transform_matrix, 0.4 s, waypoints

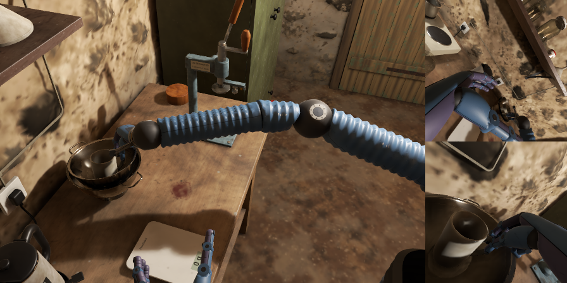R 1131 -109 1001, 31 1 -95, 71 -66 23, 4, tips 15 32 144, 25 49 143, 6 54 142, -9 35 58. L 738 309 1282, 56 -82 7, -79 -51 33, 116, tips 15 27 139, 23 -111 142, 6 -111 142, -11 -112 137. Camera 567 615 1864, 23 -70 -68, -95 -32 1
right matrix: 0.631 0.713 0.307 1.131 0.748 -0.664 0.006 -0.109 0.208 0.225 -0.952 1.001; gripper: 0.004; thumb: 0.015 0.032 0.144; index: 0.025 0.049 0.143; middle: 0.006 0.054 0.142; ring: -0.009 0.035 0.058
left matrix: 0.239 -0.791 0.563 0.738 0.239 -0.514 -0.824 0.309 0.941 0.331 0.067 1.282; gripper: 0.116; thumb: 0.015 0.027 0.139; index: 0.023 -0.111 0.142; middle: 0.006 -0.111 0.142; ring: -0.011 -0.112 0.137

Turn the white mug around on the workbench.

right matrix: 0.633 0.721 0.283 1.132 0.752 -0.659 -0.002 -0.109 0.185 0.215 -0.959 1.003; gripper: 0.000; thumb: 0.020 0.068 0.137; index: 0.017 0.025 0.129; middle: 0.005 0.035 0.131
left matrix: 0.236 -0.792 0.564 0.736 0.238 -0.515 -0.823 0.309 0.942 0.329 0.067 1.283
